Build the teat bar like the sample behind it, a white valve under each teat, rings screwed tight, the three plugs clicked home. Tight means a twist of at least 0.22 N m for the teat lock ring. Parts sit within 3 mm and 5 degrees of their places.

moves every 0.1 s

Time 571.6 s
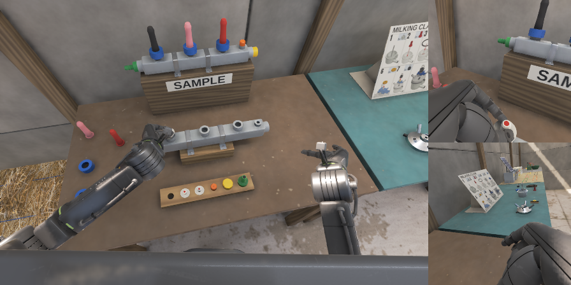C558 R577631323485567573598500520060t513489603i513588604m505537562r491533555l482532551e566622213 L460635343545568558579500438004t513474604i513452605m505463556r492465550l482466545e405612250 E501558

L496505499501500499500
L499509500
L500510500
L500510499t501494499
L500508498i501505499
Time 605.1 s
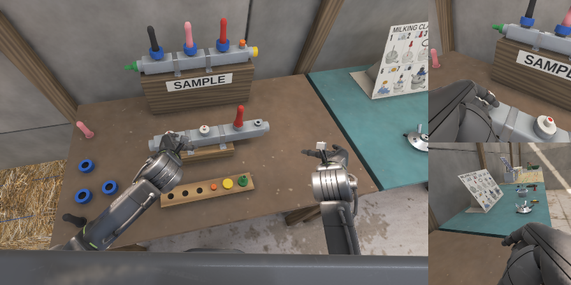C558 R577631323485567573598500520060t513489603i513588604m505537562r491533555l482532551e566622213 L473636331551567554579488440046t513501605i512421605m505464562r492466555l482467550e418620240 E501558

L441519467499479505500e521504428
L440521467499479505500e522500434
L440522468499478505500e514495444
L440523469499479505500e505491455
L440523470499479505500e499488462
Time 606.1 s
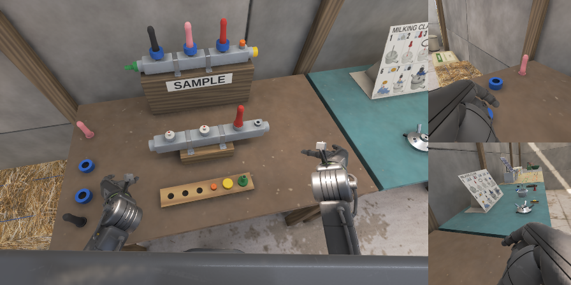C558 R577631323485567573598500520060t513489603i513588604m505537562r491533555l482532551e566622214 L424654308509571570599497490046t513501605i512421605m505464562r492466556l482467550e421615204 E501558

L447526477499487503500e494491487
L457525484500490502500
L469521490500493502500
L482514495
hold
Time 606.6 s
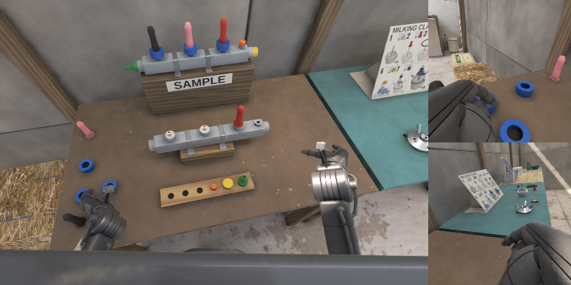C558 R577631323485567573598500520060t513489603i513588604m505537562r491533555l482532551e566622214 L407663302498572570600500503046t513501605i512421605m505464562r492466556l482467550e419612201 E501558

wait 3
L500500500
hold
L501501500
L501501501
hold
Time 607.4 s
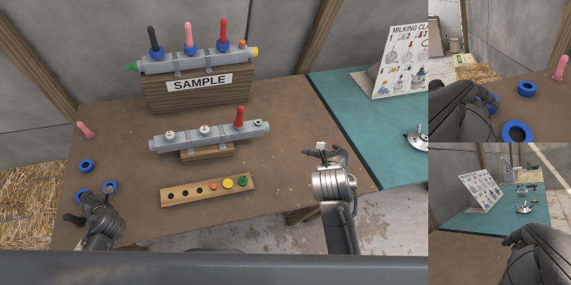C558 R577631323485567573598500520060t513489603i513588604m505537562r491533555l482532551e566622214 L407664302498572570600500503046t513501605i512421605m505464562r492466556l482467550e420613201 E501558

hold
hold
L501507506t499498500i500504500
L501514512t499496500i500506500
L501520515t500496500i500506500
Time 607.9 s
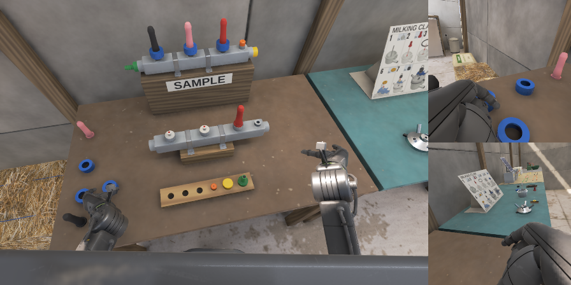C558 R577631324485567573598500520060t513489603i513588604m505537562r491533555l482532551e566622214 L407667305498572570600500503041t512498605i512425605m505464562r492466556l482467550e420614203 E501558

L500521514t500497500i500506500
L500517509t500497500i500506500
L500512505t500497500i500506500e500504509
Lt500497500i500506500
Lt500497500i500505500
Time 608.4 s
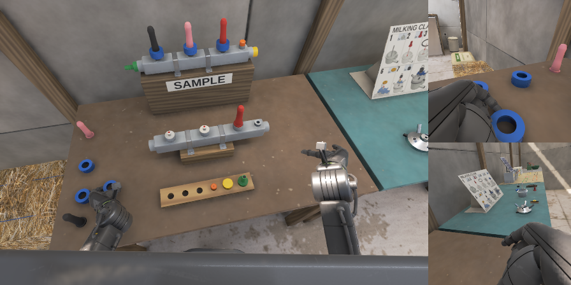C558 R577631323485567573598500520060t513489603i513588604m505537562r491533555l482532551e566622214 L407672307498572570600500503032t512494605i512434605m505464562r492466556l482467550e422617208 E501558

Lt500497500i500505500
L500500499499500500500t500497500i500505500
hold
Lt501490499i501510498m500500498r500500498l500500498
L500500500t501482498i502516496m500500497
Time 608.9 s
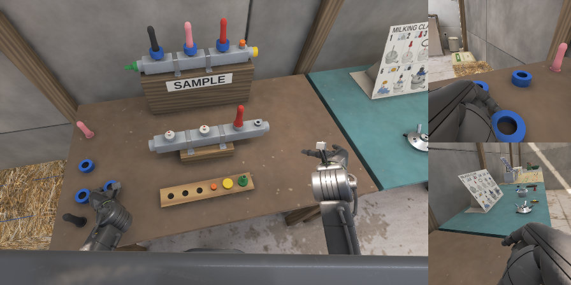C558 R577631323485567573598500520060t513489603i513588604m505537562r491533555l482532551e566622214 L407672307498572569600500503030t512493605i512437605m505464561r492466555l482467549e421617208 E501558

Lt501482498i502516496r500500497l501500498
L501494501t501480497i502518496m500500497l501499498
L504484501500502500500r500500498
L513472505500505500500m500500497r500500498l500500498
L526462511500510500500r500500498l500500498e491496498
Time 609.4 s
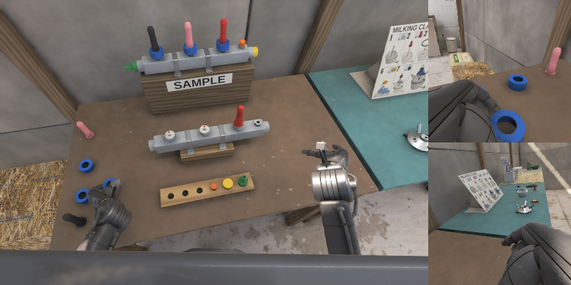C558 R577631323485567573598500520060t513489603i513588604m505537562r491533555l482532551e566622214 L409667309500572569600500500028t512491604i512437605m505464557r492466551l482466546e421616207 E501558

L539457517500513500500e492498504
L548457521501516500500i503519496m500500498r500500498l500500498e494501510
L553459524501518500500e496504515
L555460525501520499500e496506520
L555461525500521499500m500499498r500499498l500499499e496507525
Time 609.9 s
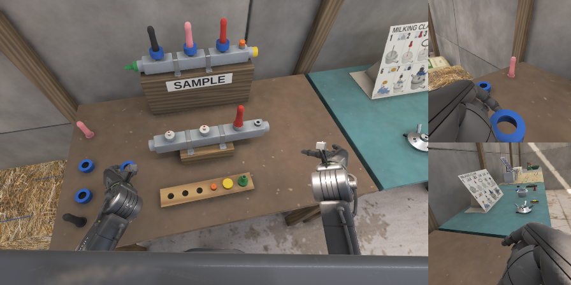C558 R577631323485567573598500520060t513489603i513588604m505537562r491533555l482532551e566622214 L429650318516572567597500477028t512491604i513437605m505464554r492466549l482466544e419617211 E501558

L555462526500522499500e496507530
L555462527500522500500e497507535
L555462527501523500500e499507539
L556462527501524500500e501506543
L556463527501524500500e503506547
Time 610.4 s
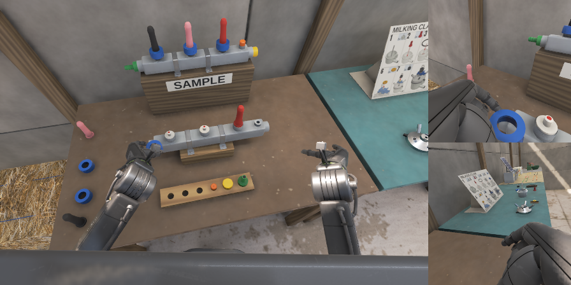C558 R577631323485567573598500520060t513489603i513588604m505537562r491533555l482532551e566622214 L453635328536572559586500448029t512491604i513437605m505463553r492465548l482465543e418620225 E501558

L557463527500524499500e507504550
L557464527500523499500r500499499e511503553
L559466527500523499500e515501555
L560468527500522500500e519499555
L561470526500521500500e524496555
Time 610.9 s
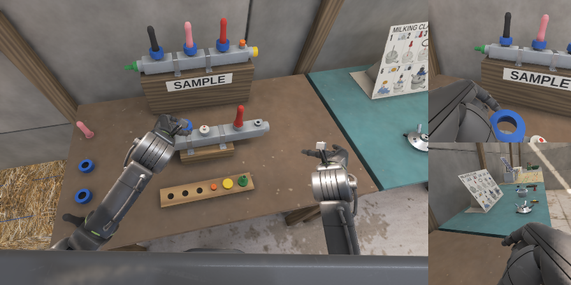C558 R577631323485567573598500520060t513489603i513588604m505537562r491533555l482532551e566622214 L477621339552572545566500425029t512491604i513437605m505463553r492464547l482465543e423622247 E501558

L562472526501520499500e528494553
L564475526501519499500e532491550
L566478526500517499500e530486552
L566483525500515499500e522478556
L564488523500513500500e515471558
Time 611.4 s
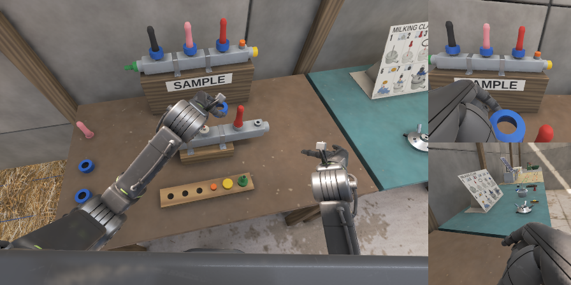C558 R577631323485567573598500520060t513489603i513588604m505537562r491533555l482532551e566622213 L503613349562572531545500411029t512491604i513437605m505463553r492464547l482465543e435617268 E501558

L556494520500510500500e510469552
L543501516500507500500t503481498r499499500e507473540
L528504510500504499500e505481526
L515503505
L506502502500501499500
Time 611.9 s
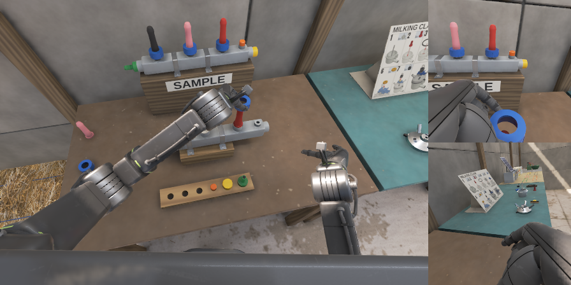C558 R577631323485567573598500520060t513489603i513588604m505537562r491533555l482532551e566622213 L518613354564572526538500407029t514491605i513437605m505463553r491464547l482465543e438608283 E501558

hold
hold
hold
L499499499
Lt500481497
L498500499501500501500
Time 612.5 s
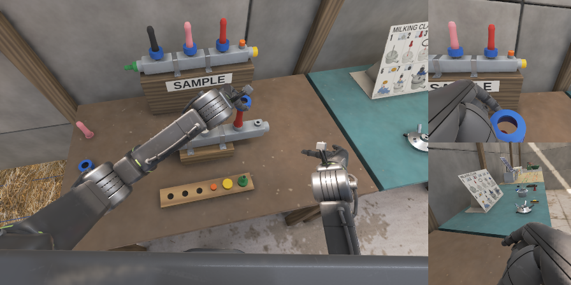C558 R577631323485567573598500520060t513489603i513588604m505537562r491533555l482532551e566622213 L518613355564572526538500407029t513491605i513437605m505463553r491464547l482465543e438608284 E501558

L497501501502500502500
L496505501502500503500
L497509501
L498514500
L499516499500498501500
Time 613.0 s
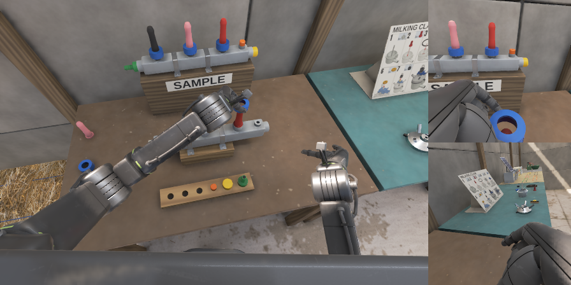C558 R577631323485567573598500520060t513489603i513588604m505537562r491533555l482532551e566622213 L517617355562573527538502407029t513491604i513437605m505463553r491464547l482465543e437608283 E501558

L500520498500496500500
L500524498500494500500
L500529498500493500500
L499532498500492500500e508509489
L499532498500492500500e508508489
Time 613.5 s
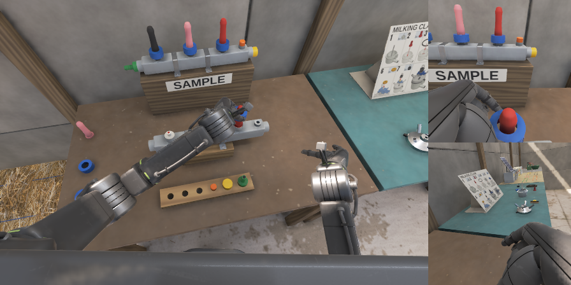C558 R577631323485567573598500520060t513489603i513588604m505537562r491533555l482532551e566622213 L517628355559574532546502411029t513491604i513437605m505463553r491464547l482465543e440612279 E501558

L500530498500493500500e508507490
L500525498500494500500e508506492
L500520498
L499515499
L499513499
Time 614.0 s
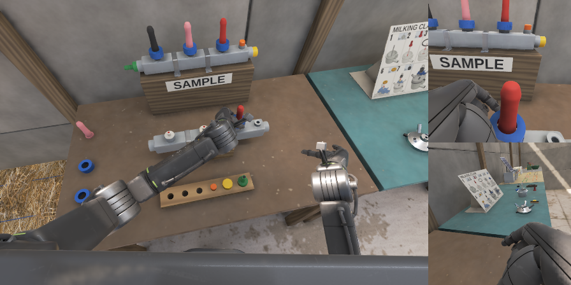C558 R577631323485567573598500520060t513489603i513588604m505537562r491533555l482532551e566622213 L517637355557574536551502414029t513491604i513437605m505463553r491464547l482465543e443614276 E501558

L499509499500503500500
L499505500500510500500
L499502501500516500500
L499501501500520500500
L499499500501518500500
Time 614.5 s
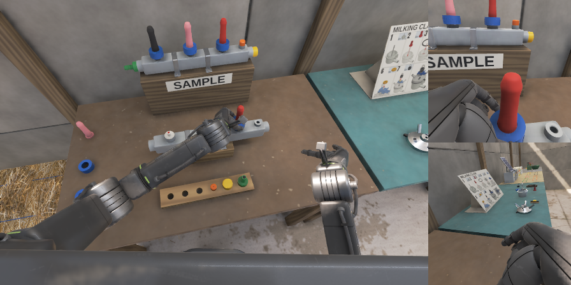C558 R577631323485567573598500520060t513489603i513588604m505537562r491533555l482532551e566622213 L518639356563574526536502407028t514490604i513436606m505463553r491464547l482465543e438613277 E501558

hold
L499499499
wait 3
Lt500491499i501510498
L500498498t500499500i500501500
Lt500501500i500499500
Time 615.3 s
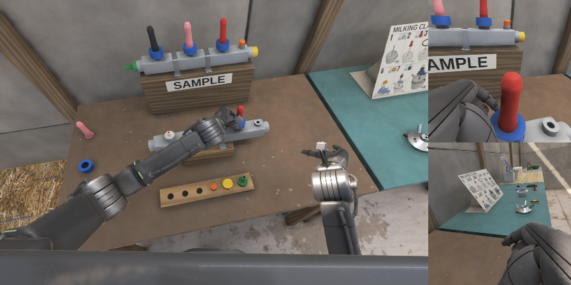C558 R577631323485567573598500520060t513489603i513588604m505537562r491533555l482532551e566622213 L518639355564574522529503404029t514491604i513435606m505463553r491464547l482465543e435611278 E501558

L498498500t500502500i500499500
L490499505498500500500t500502500i500499500
L482499511t500503500i500498500e487491508
L478500515498500500500t499508500i500491500m500501504r500502502l500500501
L479500519t499506500m500501506r500501503l500501504
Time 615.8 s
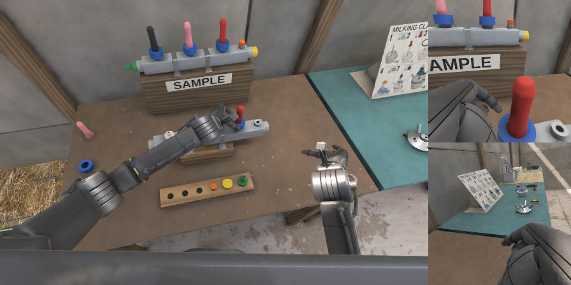C558 R577631323485567573598500520060t513489603i513588604m505537562r491533555l482532551e566622213 L514639358564574520529501404041t514500604i513430606m505463553r491464547l482465543e432609280 E501558

L485500523499500500500t498502500m500501506r500502506
L493500526t499497500m500500505r500500504l500501502
L504499526t500494501m500500504r500500502l500500501
L513500524t503492502r500500502l501500501
L507501523t509490502
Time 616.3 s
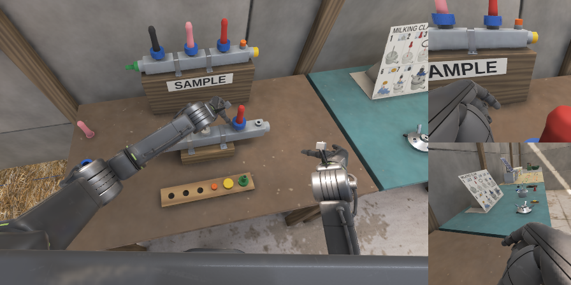C558 R578631324485567573598500520060t513489603i513588604m505537562r491533555l482532551e567622214 L511639368564574518528500404050t501507602i513425606m505464562r491466553l481466547e435605286 E501558

L497501518t514488503l501500501
L483501495t518490503r500500502l500500501
L475499468t506497500l500500501e466510478
L488499448t499500500l500500501e471517471
L509499445e489518474
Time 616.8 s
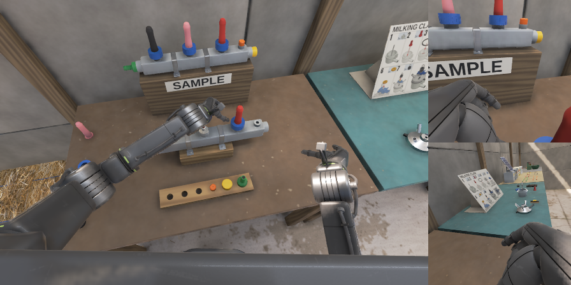C558 R577631323485567573598500520060t513489603i513588604m505537562r491533555l482532551e565622213 L506640363564574520529500404039t515495605i513425606m505464562r491466555l482467549e428607281 E501558

L528500464t497502500
L534500488
L521500505l500500501
L502500512
L487499514
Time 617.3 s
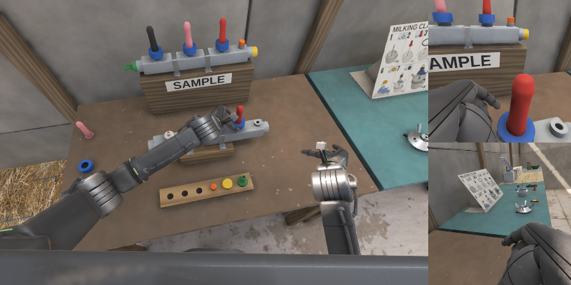C558 R577631323485567573598500520060t513489603i513588604m505537562r491533555l482532551e565622213 L514640357564574519529500404041t513498605i513425606m505464562r491466556l482467550e432610280 E501558

L482498516l501501500
L486499521t500495500
L494500525t502493500
L505500526t503491501
L513500524t507489501
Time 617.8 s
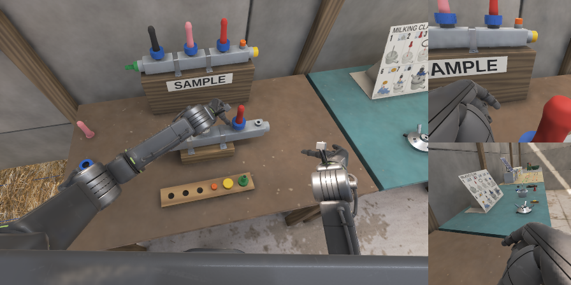C558 R578631324485567573598500520060t513489603i513588604m505537562r491533555l482532551e567622214 L511639366564574519528500404046t504503603i513425606m505464562r491466556l482467550e433607284 E501558

L508500523t511489502e515490515
L497500517t515492502e503492509
L480499494t509498500e480500494
L472499468t500503500e465510478
L486499449t497505500e471517470
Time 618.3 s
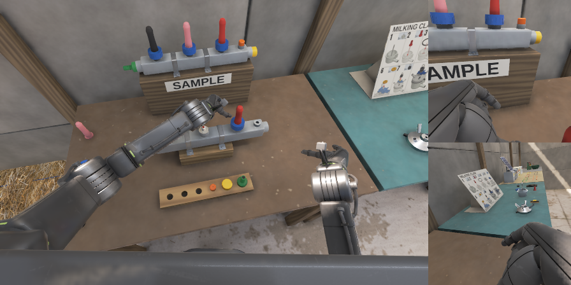C558 R577631323485567573598500520060t513489603i513588604m505537562r491533555l482532551e565622212 L507640368564574519529500404035t517492605i513425606m505464562r491466556l482467550e430605284 E501558

L509500445t496505500e490519472
L528500464e512514486
L534500488e524506500
L521500505
L502499511
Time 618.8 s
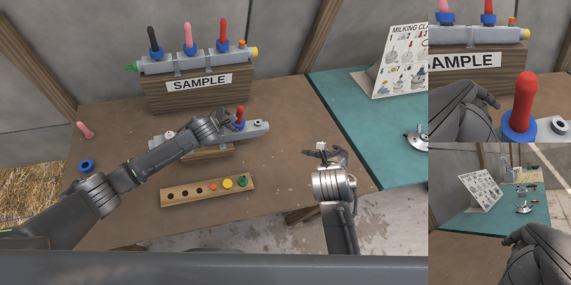C558 R577631323485567573598500520060t513489603i513588604m505537562r491533555l482532551e565622213 L514640356564574519529500404040t513497605i513425606m505464562r491466556l482467550e432610279 E501558

L487499514
L482498517
L486499521
L494499525t501493501
L506500526t503492501
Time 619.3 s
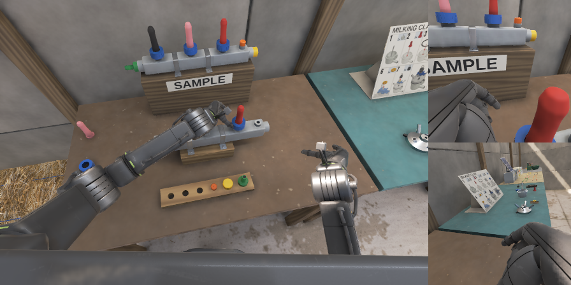C558 R578631323485567573598500520060t513489603i513588604m505537562r491533555l482532551e566622214 L510640364564574519529500404046t508503604i513425606m505464562r491466556l482467550e432607283 E501558

L513500524t506491501
L507500522t511489502
L496500517t515491502
L480499494t510497501e480501495
L472499468t501502500e464509480
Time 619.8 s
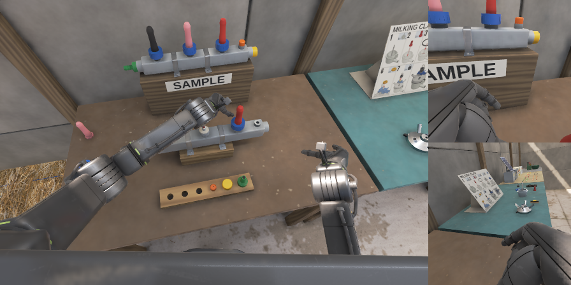C558 R577631323485567573598500520060t513489603i513588604m505537562r491533555l482532551e565622213 L509640371564574519529500404035t516492605i513425606m505464562r491466556l482467550e434604286 E501558

L487499448t497505500e470517471
L507499444e488519472
L516500458e500515480
L513500476e503508490
hold
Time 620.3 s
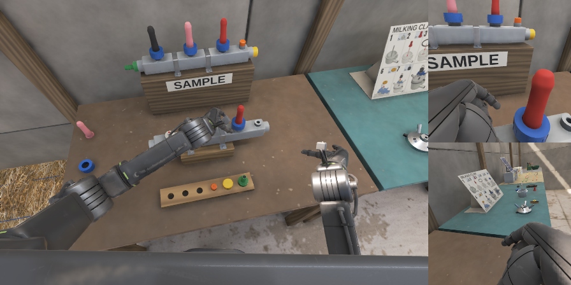C558 R577631323485567573598500520060t513489603i513588604m505537562r491533555l482532551e566622213 L510640354564574520529500404040t513497605i513425606m505464562r491466556l482467550e428611277 E501558

hold
hold
hold
L500499499
hold
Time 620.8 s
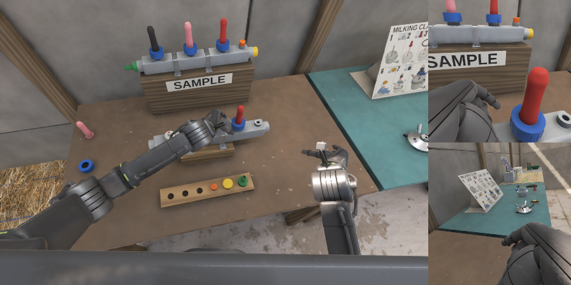C558 R577631323485567573598500520060t513489603i513588604m505537562r491533555l482532551e566622213 L510640353564574519529500404040t513497605i513425606m505464562r491466556l482467550e428611277 E501558

L501499499
L500499498
hold
hold
hold
L512499505
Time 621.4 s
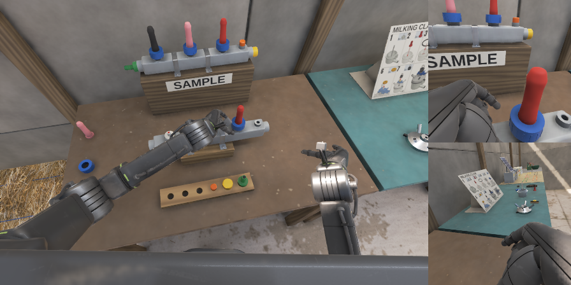C558 R577631323485567573598500520060t513489603i513588604m505537562r491533555l482532551e566622213 L510640353564574519529500404040t513497605i513425606m505464562r491466556l482467550e428611277 E501558

L521499511
L515499514
L500499514
L488500515
L483499517
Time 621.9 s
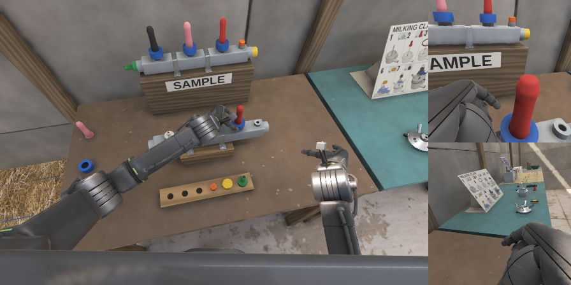C558 R577631323485567573598500520060t513489603i513588604m505537562r491533555l482532551e565622213 L513640358564574519529500404043t513500605i513425606m505464562r491466556l482467550e432610280 E501558

L487499521t500497500
L494499525t500494500
L505500526t502491501e514489517
L512500524t505490501
L507501523t511488502
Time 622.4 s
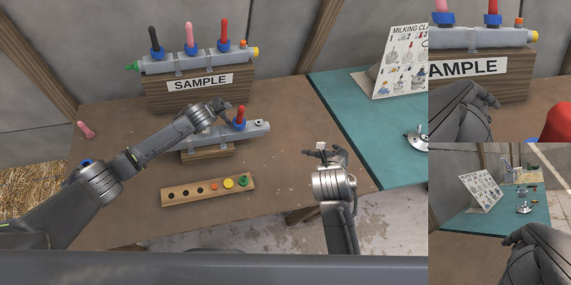C558 R578631324485567573598500520060t513489603i513588604m505537562r491533555l482532551e567622214 L511640368564574519528500404045t501502603i513425606m505464562r491466556l482467550e435606286 E501558

L497501518t516489502
L482500494t513495501
L473498467t501502500
L487499448t497505500e471517470
L508499445e489518473
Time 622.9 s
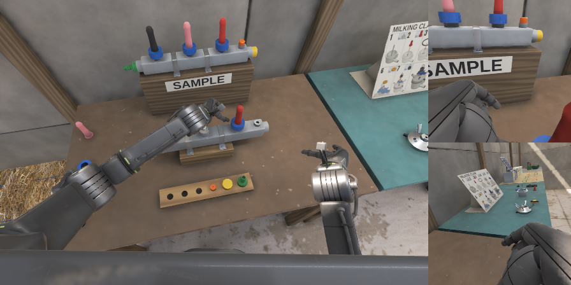C558 R577631323485567573598500520060t513489603i513588604m505537562r491533555l482532551e566622213 L506640363564574520529500404037t515494605i513425606m505464562r491466556l482467550e428607281 E501558

L528500465e511512487
L534500488
L521500505t499501500
L502499511
L487499514
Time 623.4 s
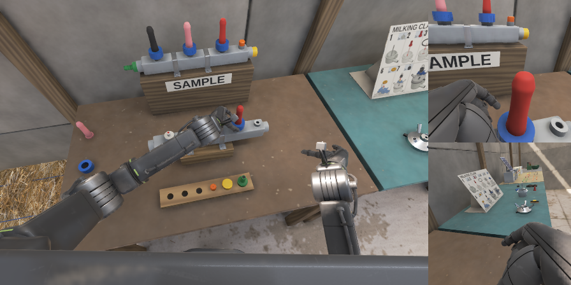C558 R577631323485567573598500520060t513489603i513588604m505537562r491533555l482532551e565622213 L514641357564574519529500404041t513498605i513425606m505464562r491466556l482467550e432610279 E501558

L482498516
L486499521t500496500
L494499525t501494500
L505500526t503492501
L513500524t506490501
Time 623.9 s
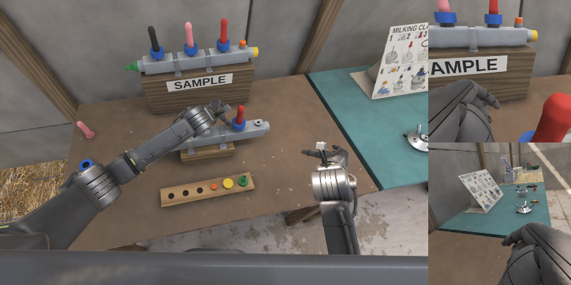C558 R578631324485567573598500520060t513489603i513588604m505537562r491533555l482532551e566622214 L511640366564574519528500404046t504503603i513425606m505464562r491466556l482467550e433607284 E501558

L508501523t511489502
L497501518t515491502e503492509
L481499494t512497501e480501495
L472499467t501502500e464510479
L487499448t497505500e471518470
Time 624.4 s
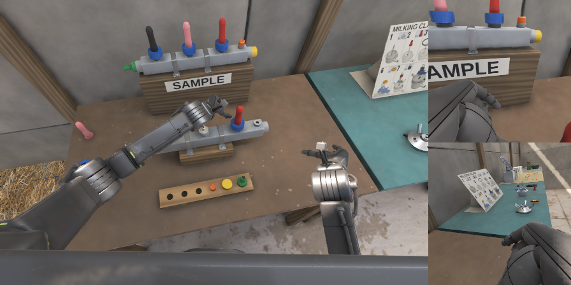C558 R577631323485567573598501520060t513489603i513588604m505537562r491533555l482532551e565622212 L507640367564574519529500404035t517492605i513425606m505464562r491466556l482467550e430606284 E501558

L509499445e490519472
L528500464e512514486
L534500488
L521500505
L502499512t499500500
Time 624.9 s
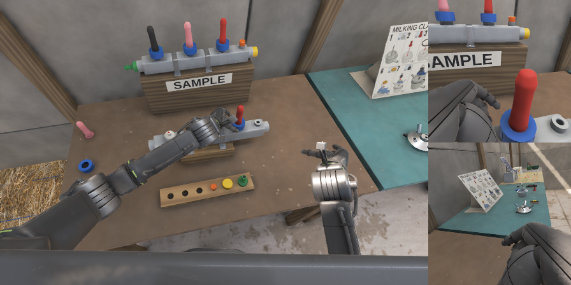C558 R577631323485567573598500520060t513489603i513588604m505537562r491533555l482532551e565622213 L514640356564574520529500404040t513497605i513425606m505464562r491466556l482467550e432610279 E501558

L487499514
L482499516
L486499521
L494499525t501494500
L505500526t503492501
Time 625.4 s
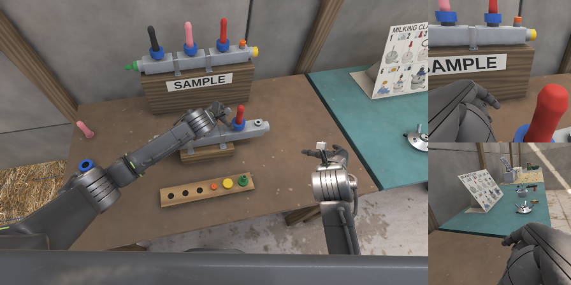C558 R577631323485567573598500520060t513489603i513588604m505537562r491533555l482532551e566622214 L510640363564574519529500404047t508504603i513425606m505464562r491466556l482467550e432608283 E501558

L512500523t505490501
L503501516t510487502
L489502505t516484502e491497500
L484502486t519483502e479505488
L487501467t514487500e475512477
